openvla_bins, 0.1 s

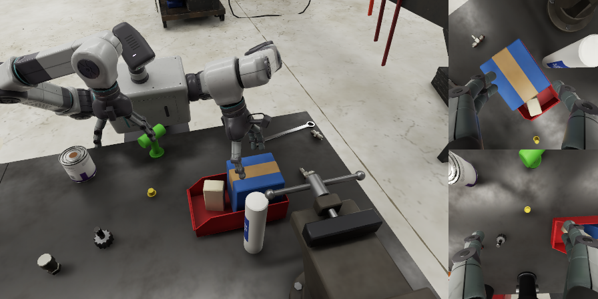R -275 -29 780, 3 70 71, 97 -18 13, 126, tips 0 -75 146, 12 74 147, -12 74 147. L 69 22 742, 30 76 57, -43 64 -63, 93, tips 0 58 146, 12 -52 147, -12 -51 147. Camera 1674, -3 -70 -71

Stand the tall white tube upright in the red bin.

128 128 128 128 128 128 255 128 128 128 128 128 128 128 128 128 126 127 125 121 150 133 167 128 126 128 128 131 128 128 130 128
